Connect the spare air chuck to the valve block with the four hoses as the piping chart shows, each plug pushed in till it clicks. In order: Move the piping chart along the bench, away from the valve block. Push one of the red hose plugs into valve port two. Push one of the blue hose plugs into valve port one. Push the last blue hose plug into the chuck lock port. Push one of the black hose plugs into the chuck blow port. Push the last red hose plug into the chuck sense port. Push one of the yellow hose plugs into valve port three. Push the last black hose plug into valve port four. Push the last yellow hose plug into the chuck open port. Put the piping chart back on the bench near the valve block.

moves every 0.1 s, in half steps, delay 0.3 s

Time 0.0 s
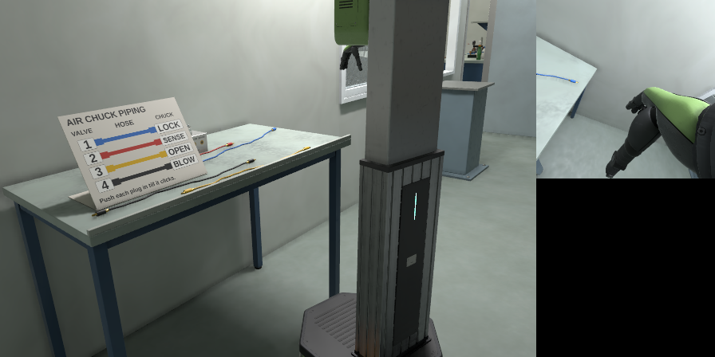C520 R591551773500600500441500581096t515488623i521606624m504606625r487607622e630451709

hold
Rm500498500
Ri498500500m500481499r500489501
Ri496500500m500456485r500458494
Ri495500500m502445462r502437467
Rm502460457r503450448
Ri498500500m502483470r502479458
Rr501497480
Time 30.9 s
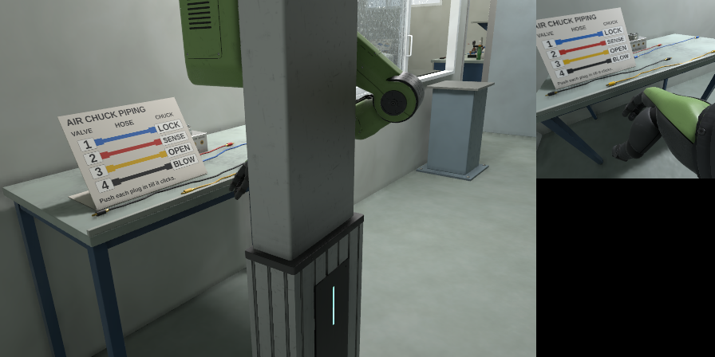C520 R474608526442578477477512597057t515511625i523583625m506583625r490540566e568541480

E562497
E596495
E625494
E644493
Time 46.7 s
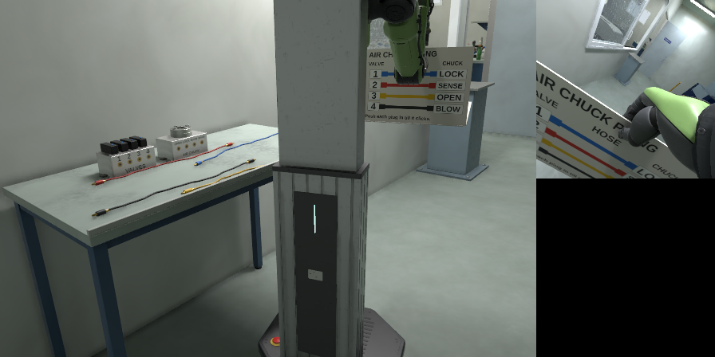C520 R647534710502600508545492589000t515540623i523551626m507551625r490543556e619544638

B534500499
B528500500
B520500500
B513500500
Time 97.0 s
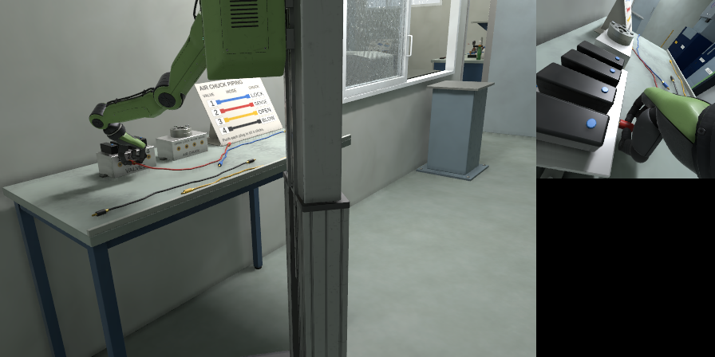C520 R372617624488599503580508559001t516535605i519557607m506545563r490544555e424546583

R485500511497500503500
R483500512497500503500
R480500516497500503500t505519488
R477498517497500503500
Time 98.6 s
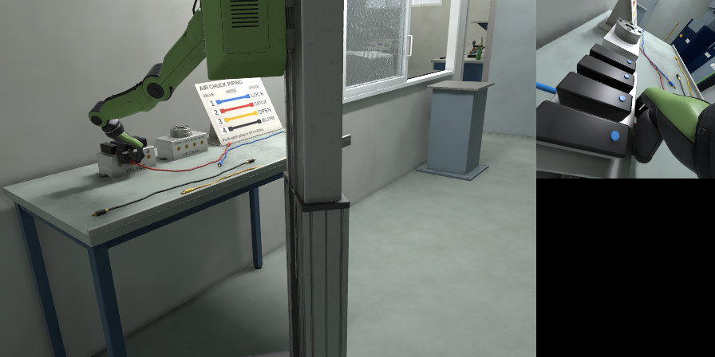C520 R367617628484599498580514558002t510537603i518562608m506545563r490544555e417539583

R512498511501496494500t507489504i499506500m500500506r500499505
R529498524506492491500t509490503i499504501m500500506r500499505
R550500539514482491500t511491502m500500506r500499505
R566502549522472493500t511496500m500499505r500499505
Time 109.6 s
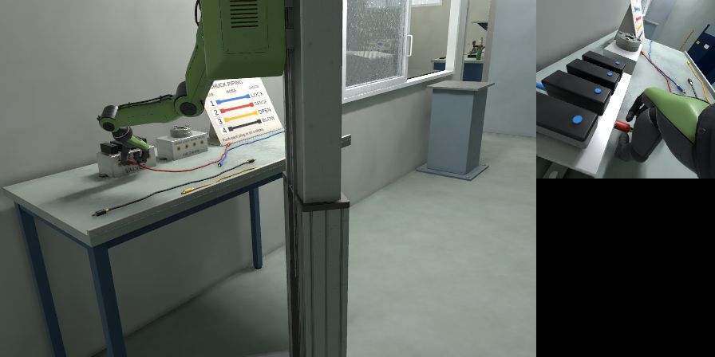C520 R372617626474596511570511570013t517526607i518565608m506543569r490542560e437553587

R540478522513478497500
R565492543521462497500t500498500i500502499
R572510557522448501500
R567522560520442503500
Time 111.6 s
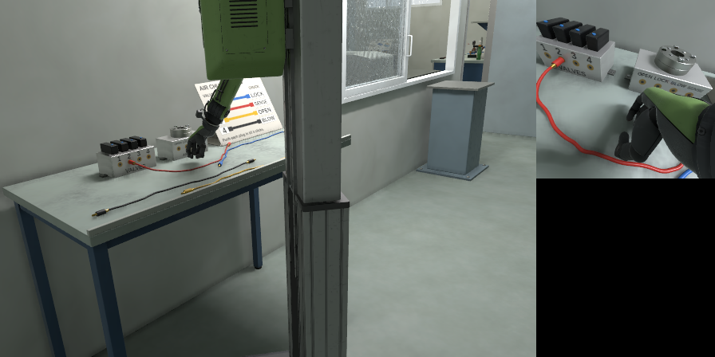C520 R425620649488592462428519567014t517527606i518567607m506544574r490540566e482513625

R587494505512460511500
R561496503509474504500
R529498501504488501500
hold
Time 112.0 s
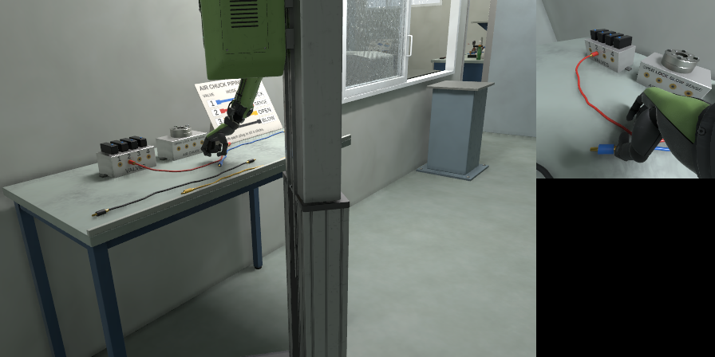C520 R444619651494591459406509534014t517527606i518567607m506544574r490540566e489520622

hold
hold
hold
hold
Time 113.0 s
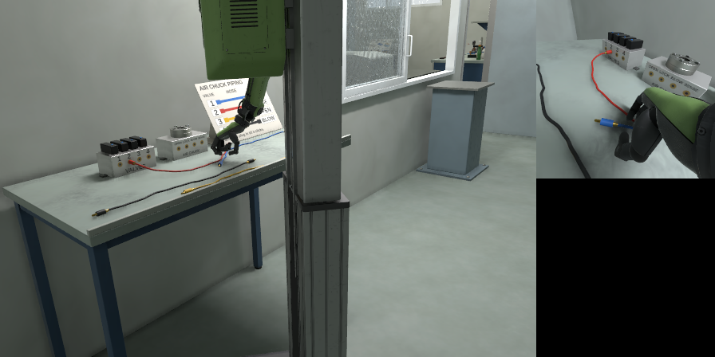C520 R452619652496592462403506523014t517527606i518567607m506544574r490540566e492521621

B483500518
B467499535
R504498499 B455498547
R506498500501498502500 B453498548
B461499539
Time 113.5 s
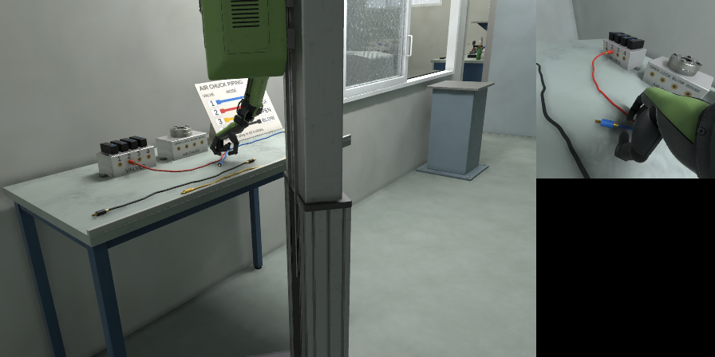C520 R451619651497592462402506521014t517527606i518567607m506544574r490540566e492521621

R497502501500500500500 B477499523
hold
R493500497
hold
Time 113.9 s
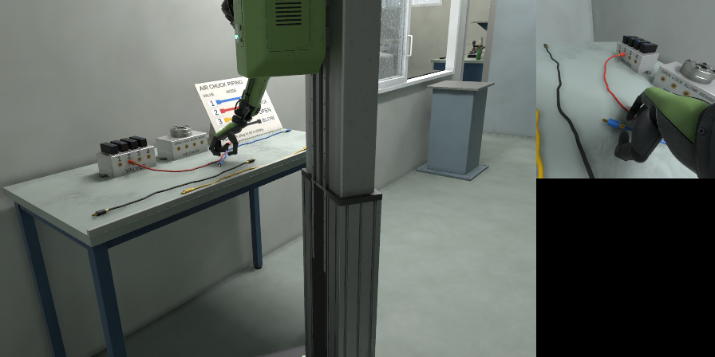C520 R452619648501593462400505508014t517527606i518567607m506544574r490540566e495521624

hold
R506500502
hold
hold
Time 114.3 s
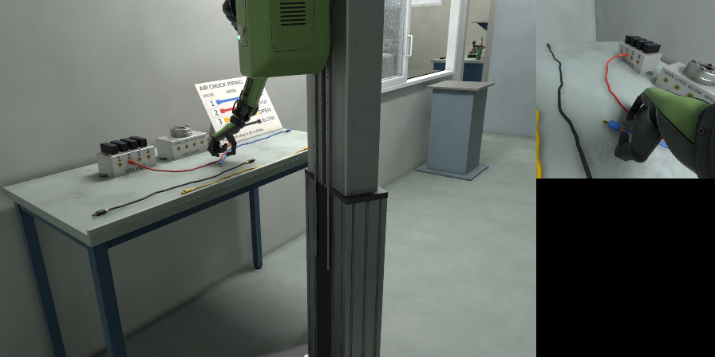C520 R450619647503592462400506506014t517527606i518567607m506544574r490540566e495521624

hold
hold
hold
R496490494498494499500
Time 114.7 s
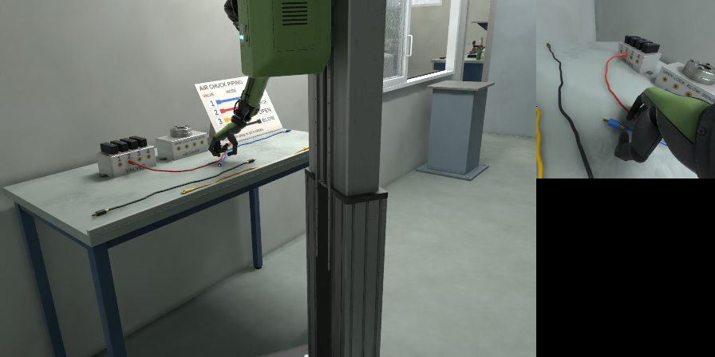C520 R451619648502593462400505507014t517527606i518567607m506544574r490540566e495521624

R489482485495490496500
R485490478499488497500
R485506478503492499500
R491518485506498501500
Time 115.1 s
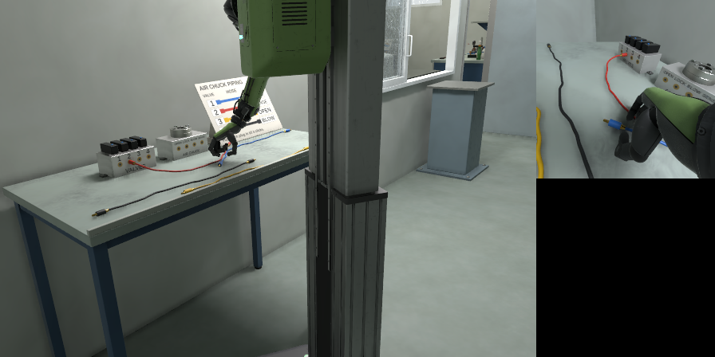C520 R451618647503592462400505505014t517527606i518567607m506544574r490540566e494520624

R498522495507504503500
R501516498
R500506500
hold
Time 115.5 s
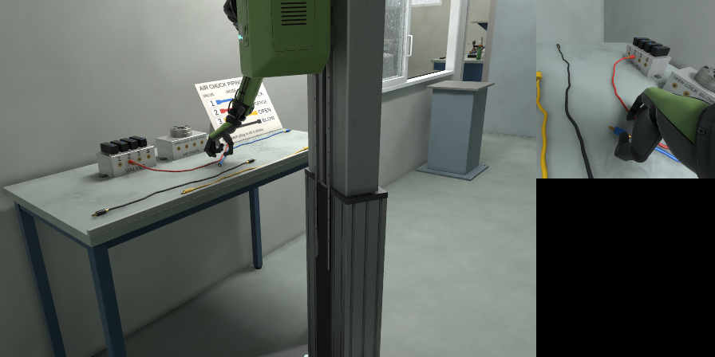C520 R448619644506593463400507500014t517527606i518567607m506544574r490540566e493518625

hold
R502508501504502500500
R504516502506504501500
R502520501506506502500
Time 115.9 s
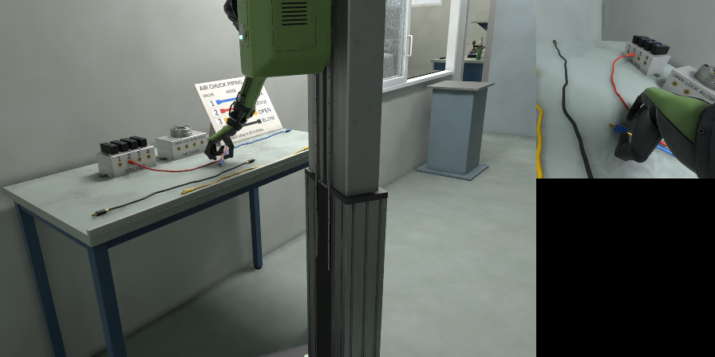C520 R448621644504594465400505502014t517527606i518567607m506544574r490540566e494520624

R500520500506506502500
R500518500506504502500
R501516498504504502500
hold
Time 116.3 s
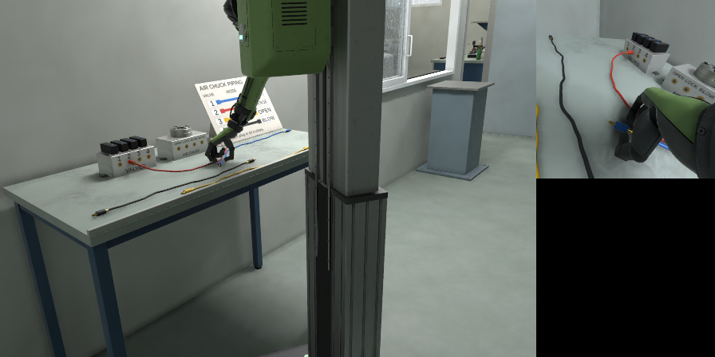C520 R449623644503595468400505504014t517527606i518567607m506544574r490540566e495521624

R500504500502500501500
Ri500501501
Rt500505500i500496501
hold
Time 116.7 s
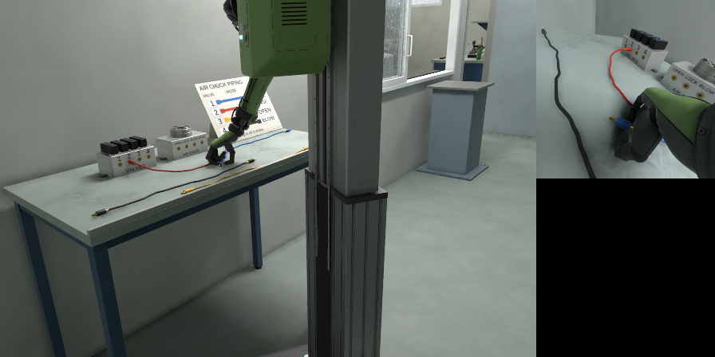C520 R449626644501595470400503508014t517527606i518567607m506544574r490540566e497524622

Ri500496501
Ri500496501
Rt500501500i500496501
Rt500502500i500496500
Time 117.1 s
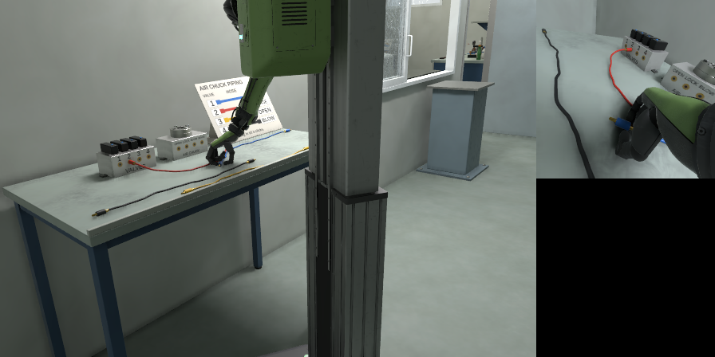C520 R448626644500596471400502507009t517530606i518564607m506544574r490540566e497524622

Rt500503500i500496500
Rt500499500i500500501
Rt501502498i501497498m500500499r500500499
Rt501506497i501493497m500500497r500500497
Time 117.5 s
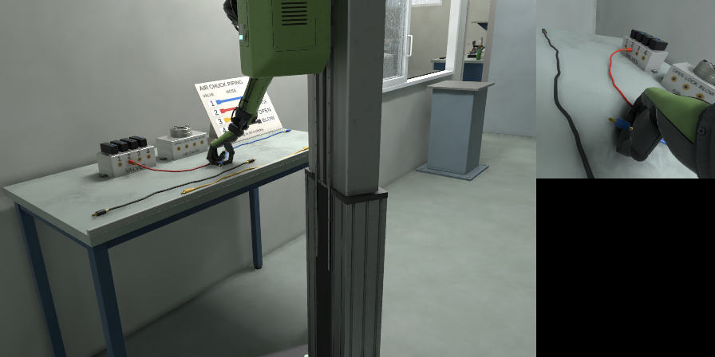C520 R448626644500596471400502507005t517532606i518560607m507544574r490540566e496524622

Rt501509496i501491496
Rt500507497i501494498m500500497r500500497
R500496500498500499500t500508496i501494497m500500497r500500497
R500488500496498498500t501508496m500500497
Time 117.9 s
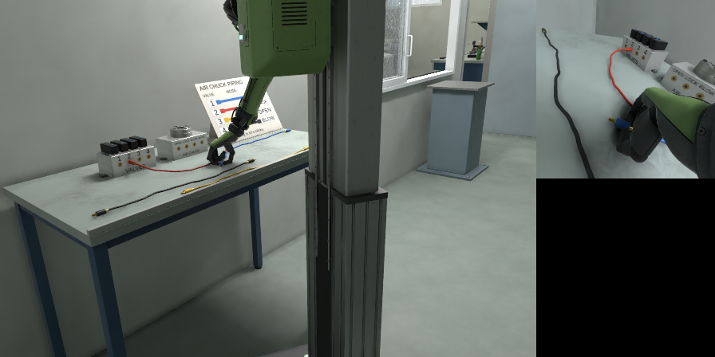C520 R448627644500596471400503507003t518533606i519559606m507544573r490540565e497524622

R500478500494494498500t501506497i501494497m500500497r500500497
R498468499491492496500t501502499i501497499m500500497
R498460499487490494500t500501499i500498499m500500497r500501497
R498452499485488494500m500500497
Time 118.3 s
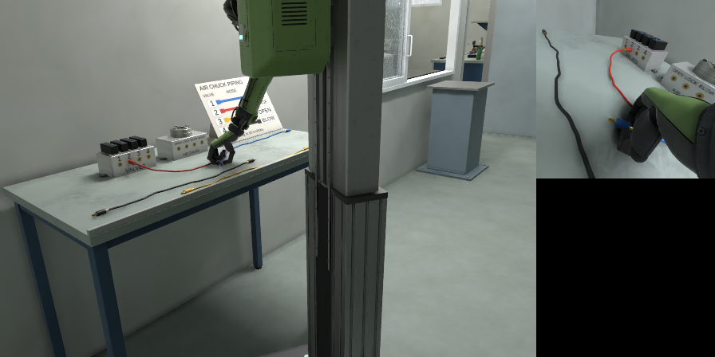C520 R449626644501595470400503507002t518534605i518559607m507544569r490540561e496523623

R500460500487490494500m500500497
R500478500m500501498r500501499
hold
Rt500503499i501495498r500501499
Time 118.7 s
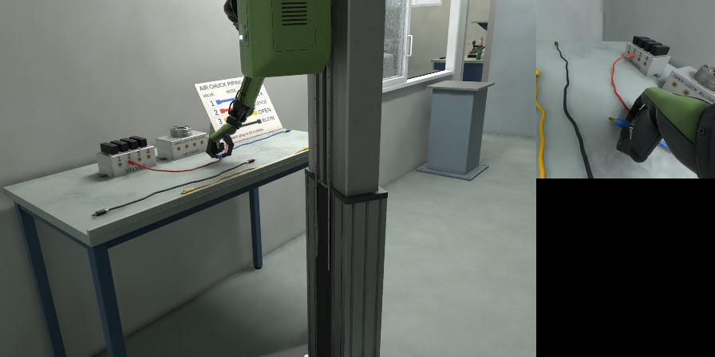C520 R449618644506593463400507500003t518534605i518560607m507544565r490541558e493518625

hold
hold
hold
hold
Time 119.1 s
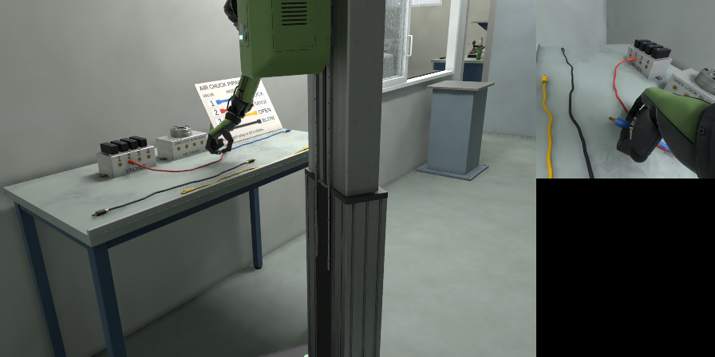C520 R449615644508591460400508497003t518534605i518560607m507545563r490542557e492516626

R500504515506506496500
R500508535511514494500
R502510555519522491500
R504512567524528491500
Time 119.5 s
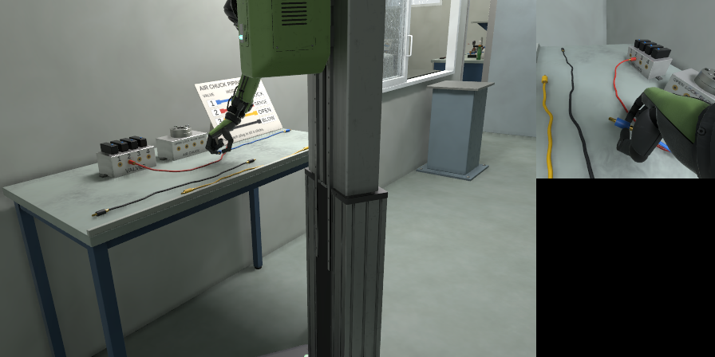C520 R449615644508591460400508497003t518534606i518559607m507545563r490542556e492516626

R506510572526530489500
R506508572525530491500
R508504573527530492500t500504498i501495498r499501500
R510500574527530494500t500503499
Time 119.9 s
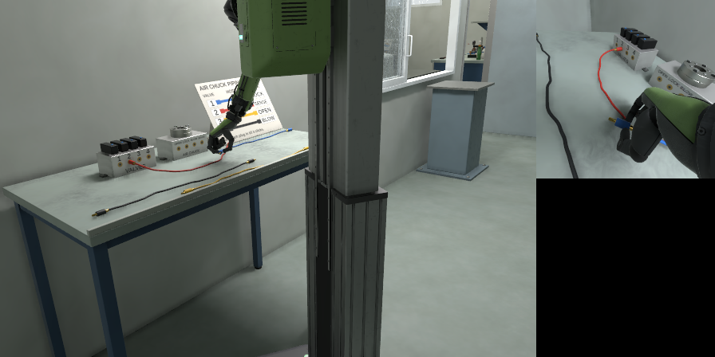C520 R449617654509595470402513512003t518534606i518559607m507545563r490542556e491516626

R513494575527530494500t500504498
R513490575527530494500t500503499
R516488574528530497500
R517486572528530497500
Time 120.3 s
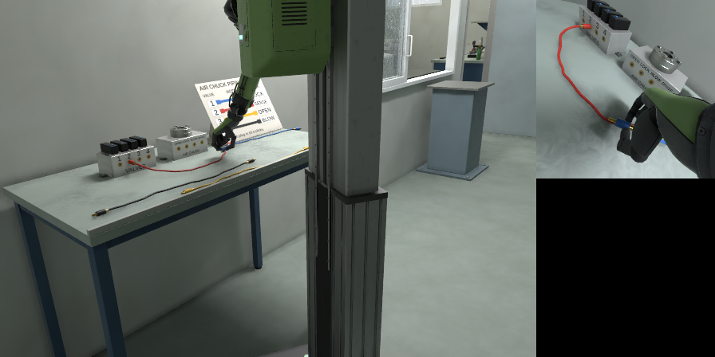C520 R450619668510598483407515533003t518534606i519559607m507545563r490543556e491515626

R518482571529530499500i500496498
R518478569529528499500t500504498
R520476565528528501500
R522474561527530503500
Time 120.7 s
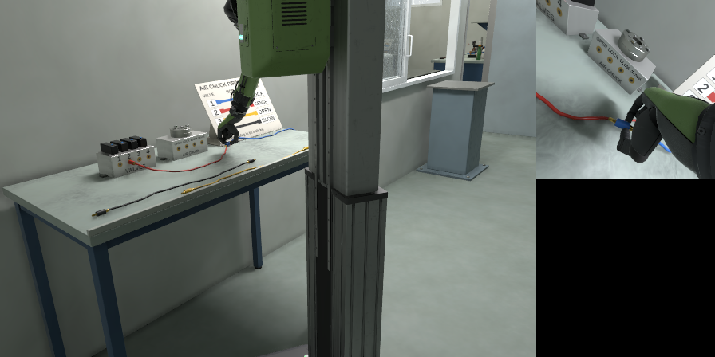C520 R454616686511599501418509557003t517533606i519559607m507545563r489543556e491515626

R523474558527530503500
R525474554527528503500t501504498
R527472549528528505500
R529472545528530505500
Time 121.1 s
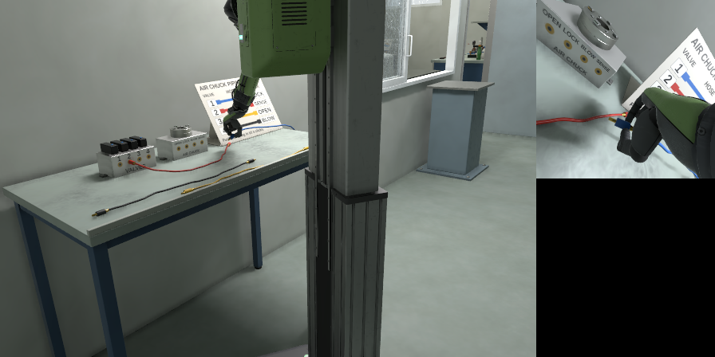C520 R458611700513598518432496573003t517534606i518559607m507545563r489543556e490515626

R530472541527530507500
R531474535527530507500
R533476529527530507500
R535480524525528508500
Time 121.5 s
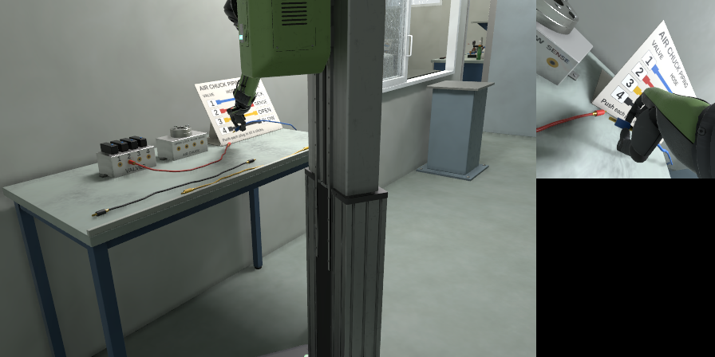C520 R464605711515593533449479583003t518534606i518559607m507545563r489543556e491516626

R536482518525530508500
R537484511525530508500
R538488503525530508500
R540490498525530508500
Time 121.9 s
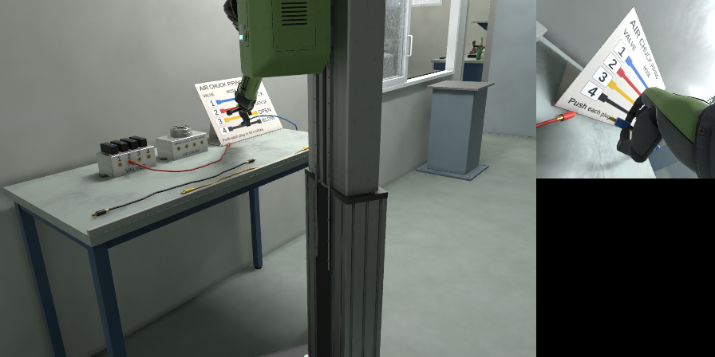C520 R471601718518587546468461586003t518534606i518559607m507545563r489543556e491519625

R541496489525532508500
R542498483523532508500
R540500478523532508500
R540500472523532508500
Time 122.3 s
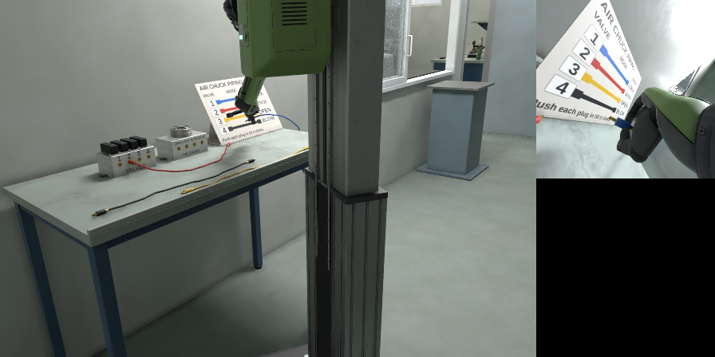C520 R479598720524579556490445583003t518534606i518559607m507545563r489543556e492523623

R538500466523532508500
R539502460524532506500t500503499i500497499
R537502455523532503500t500503499i501497499
R531502459519526502500t499502502i500498502m500499511r501497510
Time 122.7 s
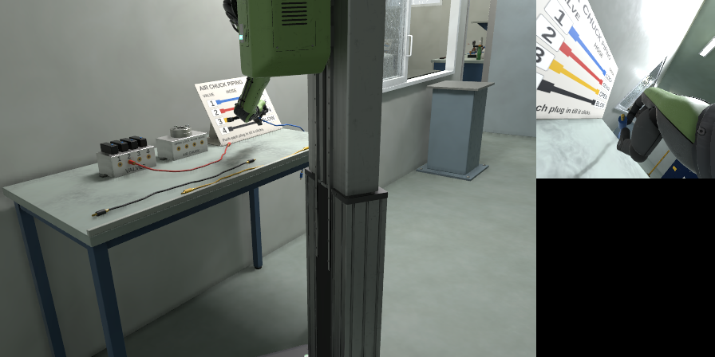C520 R488597716533571562512432572000t518536605i519556606m507545563r489543556e492529620

R514500478510514502500i500498503
Rt500502502i500498502
Rt500504501
R500500500t500501499
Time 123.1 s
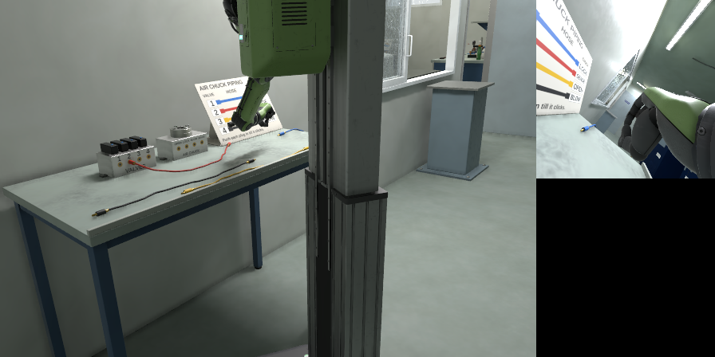C520 R495598709543564564527424559000t518539604i520553605m507545563r489543556e492534617

Rt500503498i500496498m500500498r500500498
Rt500502498m500500497r500500497
Rm500500497r500500497
Rm500500497r500500497
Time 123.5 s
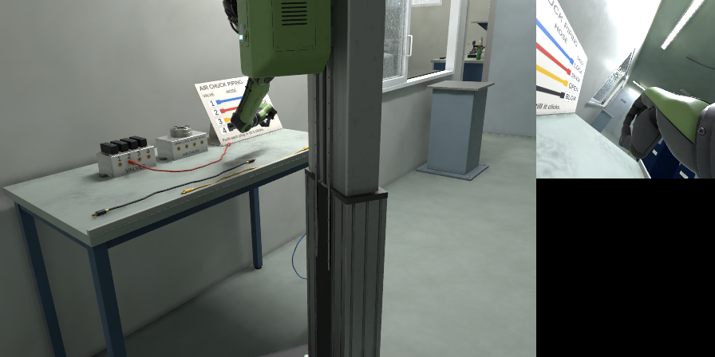C520 R496598707545563564530422555000t517540607i519552608m507544574r490540566e492535617

Rm500500497r500501498
Rr500501498
hold
Ri501498499
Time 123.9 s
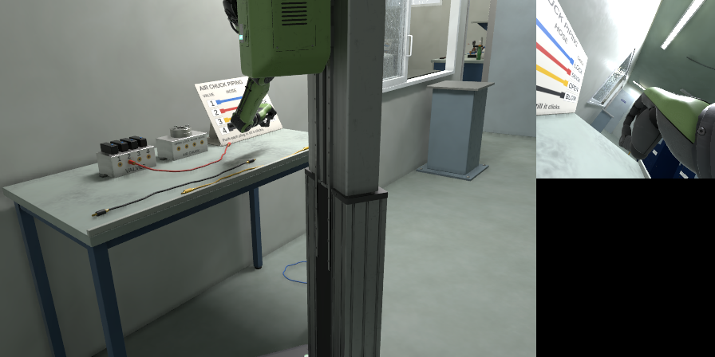C520 R496598707545563564530422556000t517540606i519551608m507544570r490540562e492535617

Rt501502499
Ri500499499
R501498498t500501499i500499499
R508482491509502495500t500498499i500503499m500500501r500500501
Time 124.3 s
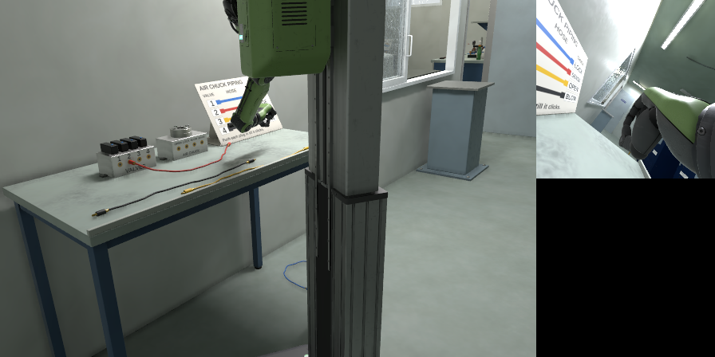C520 R496598707545563564530422556000t517540606i519551608m507544568r490541561e492535617

R519460482516504487500t500492500i499510500m499499503r500499503
R528444475522504483500t500488501i498515500m499500506r500499505
R531438472525502482500t500488502i498513500
R529440473522500483500m500500502
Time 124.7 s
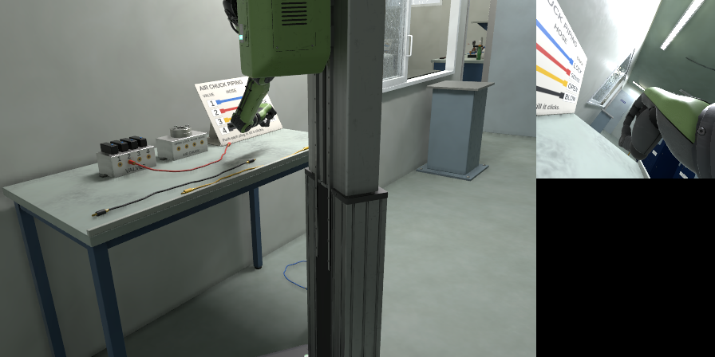C520 R496597707545562564529422555000t518540606i519552608m507544568r490541561e493534617

R525446478520498484500t500497499i499503500m500500501
R517464486513500490500
Rt500500499i500499500
Ri500499500
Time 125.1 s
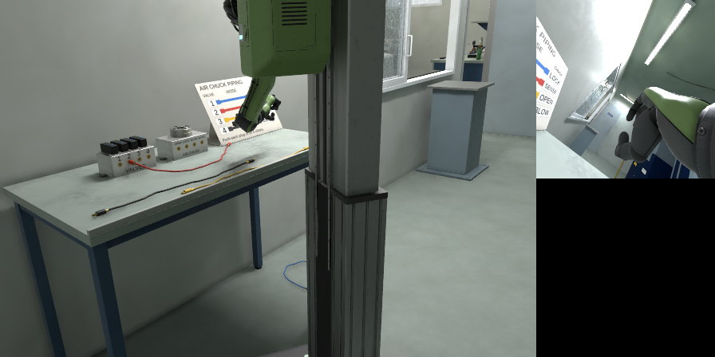C520 R503584702553544572520410540014t518526607i518567607m506543574r490540566e499528620

R500500500500500500500
R497500497
R483502484497496501500
R463506469496490500500
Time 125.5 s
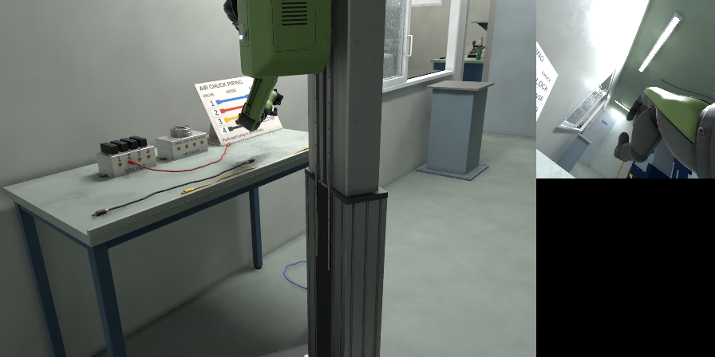C520 R505579700555537575516408535015t518526606i517568607m506543574r490540566e500525621

R441510451492484503500
R427514436489480506500
R421514431486478507500
R422514432483476508500
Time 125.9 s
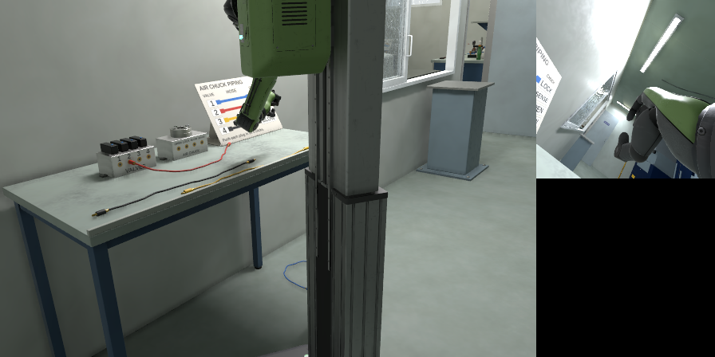C520 R503580698553538576515408536015t518526606i517568607m506543574r490540566e500524622

R421514431481476509500
R421516431480476511500
R420516433479476513500
R422514434477476512500
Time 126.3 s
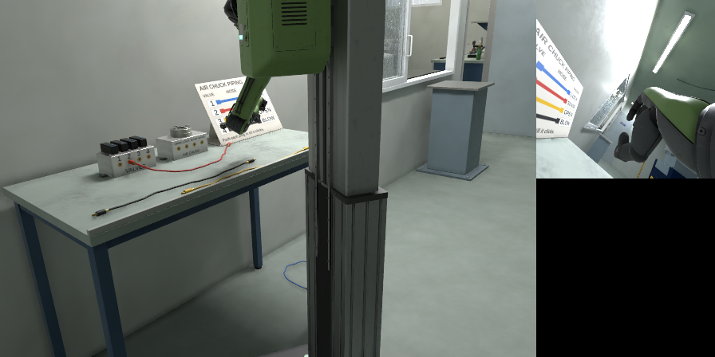C520 R485583684538548579512413547015t518526606i517568607m506543574r490540566e498519624

R421514431476476511500
R421516431475478513500
R422516434475478513500
R422516434473478512500
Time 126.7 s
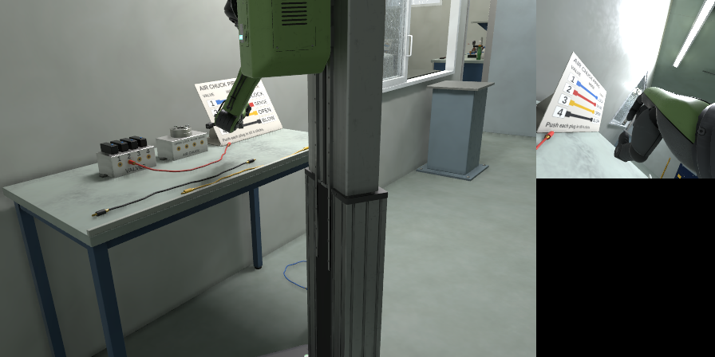C520 R468587670520562576510422562015t518526606i517568607m506543574r490540566e494515626

R422516434473476512500
R422514434473476512500
R424514435471476512500
R425516435472478510500
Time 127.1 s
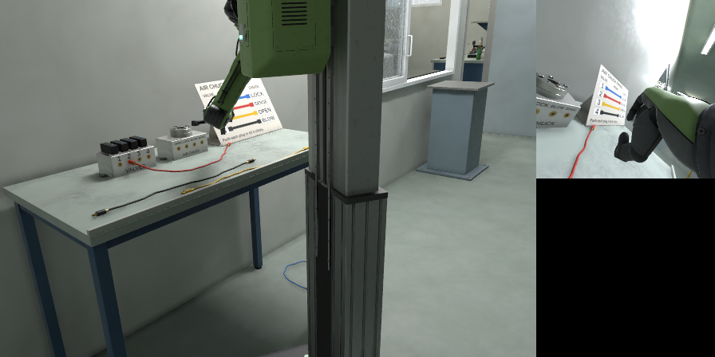C520 R451590656503576565505435576015t518526606i517568607m506543574r490540566e489514627

R426516438472478510500
R428514439472476510500
R428514439472474510500
R429514442472474510500
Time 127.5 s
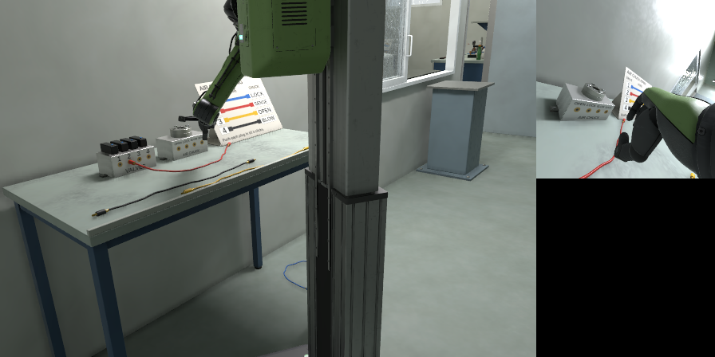C520 R435594642487587548496451587015t518526606i517568607m506543574r490540566e484513627

R431514442472476510500
R433514443472476510500
R433514443475474509500
R434512446475474509500
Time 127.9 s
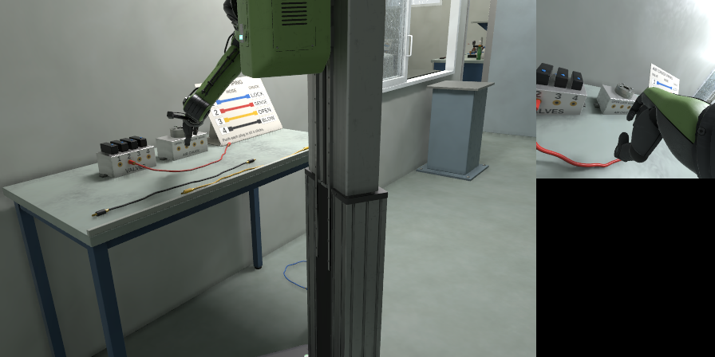C520 R420597628475593527483468593015t518526606i517568607m506543574r490540566e481514626

R445510455479480508500
R462506466484486506500
R479502482491492505500
R492500494
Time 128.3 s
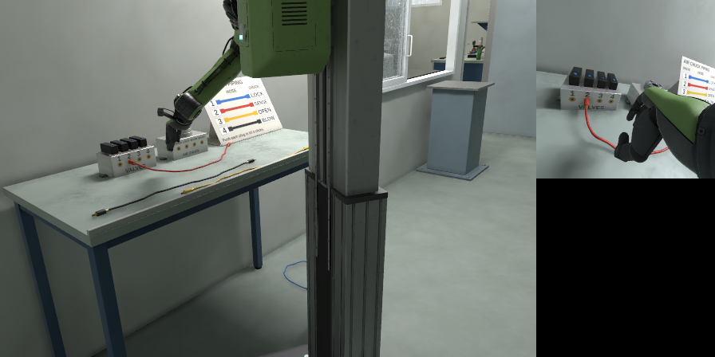C520 R405600616466594504468484593015t518526606i517568607m506543574r490540566e481518625

hold
hold
hold
B497500507
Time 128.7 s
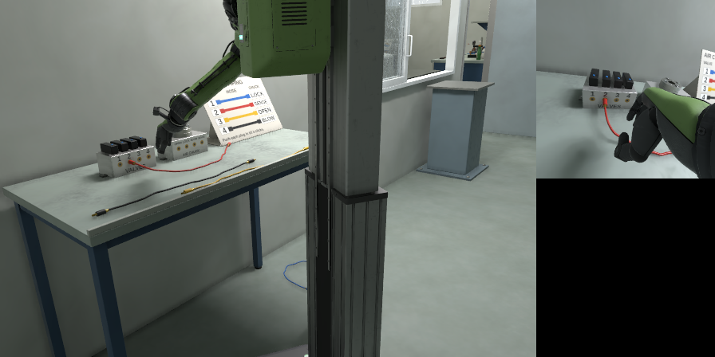C520 R400601611463593495462490592015t518526606i517568607m506543574r490540566e481521624

B492500519
R499498497 B485500534
B479499545
R501498498500498500500 B474499554
B471499561
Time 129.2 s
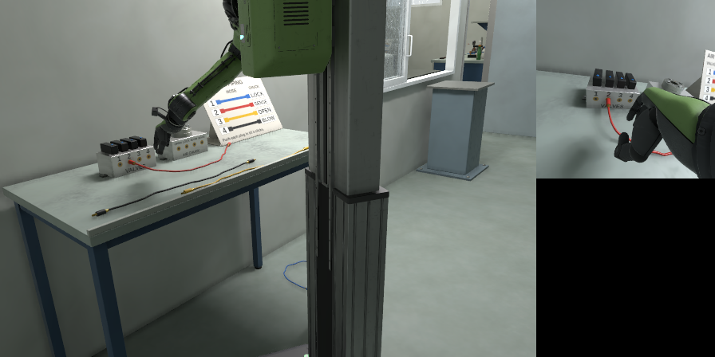C520 R398601608463593494459490591015t518526606i517568607m506543574r490540566e479521623

B468499566
R500500500 B467498571
B468499571
R500500497 B470499567
